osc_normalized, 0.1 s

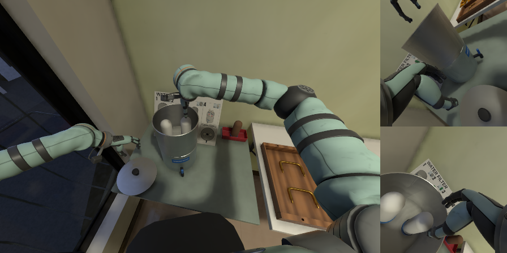R 529 -62 379, 0 0 -100, 99 -12 0, 63, tips 12 1 104, 17 77 105, 4 77 105. L 455 199 229, 0 -6 -100, -52 85 -5, 50, tips 13 -8 104, 18 -71 105, 3 -71 105. Base. Camera 104 -12 728, 67 -11 -73, -16 -99 1

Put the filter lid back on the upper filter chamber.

[0.000, 0.000, 0.000, 0.000, 0.000, 0.000, -0.56, 0.000, 0.000, 0.000, 0.000, 0.000, 0.000, 0.000, 0.000, 0.000, -0.018, 0.036, -0.139, 0.021, 0.005, 0.089, -0.25, 0.000, 0.000, 0.000, 0.000, 0.000, 0.000, 0.000, 0.000, 0.000, 0.000, 0.000, 0.000]
